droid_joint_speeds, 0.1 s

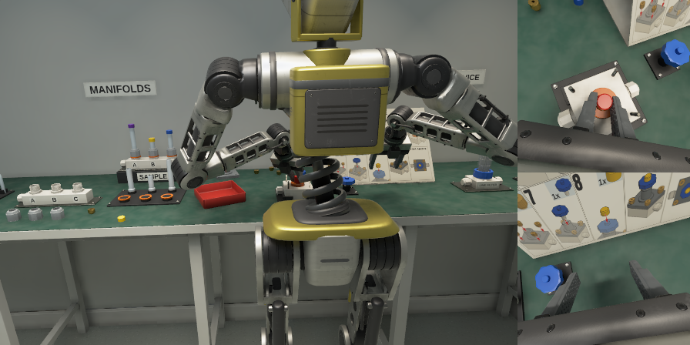R joints 0 56 -18 132 -150 79 46, 392 -280 105, 52 -1 -85, -2 -100 0, 76. L joints 24 29 -59 123 -162 78 33, 379 24 71, 47 -33 -82, -57 -82 0, 21. Torso joints 480. Base. Camera -751 155 451, 95 0 -30, -1 -100 -3

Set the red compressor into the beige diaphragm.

[0.00, 0.00, 0.00, 0.00, 0.00, 0.00, 0.00, 0.30, -0.01, 0.02, 0.00, 0.00, 0.00, -0.02, 0.00, 0.71, 0.000, 0.000, 0.000, 0.00]
